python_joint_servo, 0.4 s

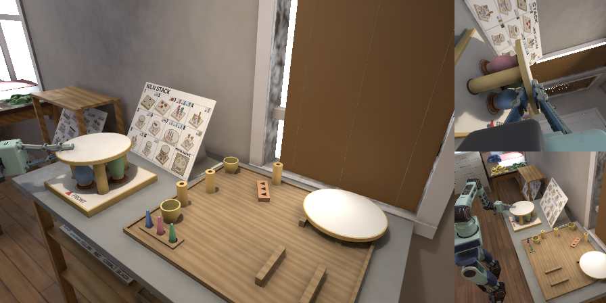R joints -71 81 3 77 -75 100 70, 413 332 141, 80 -59 3, -2 1 100, 12. Torso joints 427. Base. Camera 52 -542 539, 73 52 -44, 59 -81 2
arm.servo_j([-1.233, 1.411, 0.044, 1.351, -1.310, 1.748, 1.220])
arm.gripper.move(0.012)
torso.move(0.427)
base.move(0.000, 0.000, 0.000)

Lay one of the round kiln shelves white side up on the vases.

arm.servo_j([-1.232, 1.412, 0.044, 1.351, -1.311, 1.748, 1.220])
arm.gripper.move(0.046)
